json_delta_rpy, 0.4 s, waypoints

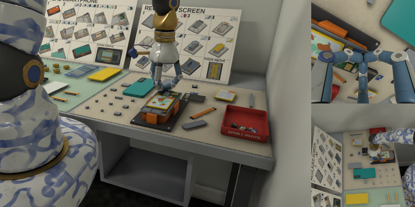R 467 -76 43, 1 -1 -100, 98 19 0, 4, tips 0 -9 132, 9 5 133, -9 5 133. Base. Camera -152 -419 324, 78 46 -42, 52 -85 3

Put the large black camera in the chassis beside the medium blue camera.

{"arm": {"position": {"x": -0.2, "y": -0.1, "z": -3.5}, "grip": 0.00, "thumb": {"thumb_x": 0.0, "thumb_y": 2.1, "thumb_z": -1.6}, "index": {"index_x": -2.9, "index_y": -1.2, "index_z": -1.8}, "middle": {"middle_x": 3.2, "middle_y": -2.0, "middle_z": -2.6}}, "base": {"forward": 0.1, "left": -0.1, "turn_left": 0.0}}
